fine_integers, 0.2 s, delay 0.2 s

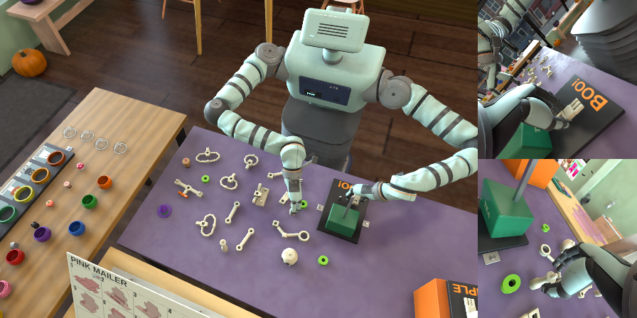R 552 38 76, 0 0 -100, 92 39 0, 34, tips 13 16 104, 18 63 105, 4 62 105. L 440 228 48, -2 -1 -100, 0 100 -1, 16, tips 12 -26 106, 19 -55 106, 2 -54 108. Base. Camera 1064 135 1098, -49 -28 -82, -41 91 -7
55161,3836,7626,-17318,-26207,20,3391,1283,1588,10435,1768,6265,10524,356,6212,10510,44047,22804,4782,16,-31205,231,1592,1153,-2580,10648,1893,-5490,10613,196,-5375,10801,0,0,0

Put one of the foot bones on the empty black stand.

55174,3817,7264,-17321,-26205,-5,3392,1289,1578,10433,1764,6272,10521,352,6201,10535,43983,22749,3794,15,-31193,247,85,1109,-3775,10356,1876,-5128,10531,261,-4719,10589,-3,-4,1
